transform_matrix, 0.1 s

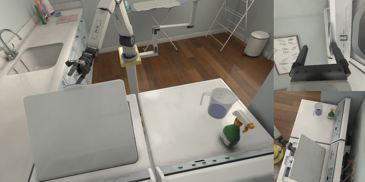R 578 -294 328, 88 -45 -15, -17 0 -99, 68. Camera 1185 -43 773, -71 4 -70, 15 98 -10
matrix: -0.441 -0.168 0.882 0.578 -0.894 0.001 -0.447 -0.294 0.074 -0.986 -0.151 0.328; gripper: 0.068

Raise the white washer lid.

matrix: -0.431 -0.057 0.901 0.625 -0.902 0.003 -0.431 -0.292 0.022 -0.998 -0.053 0.371
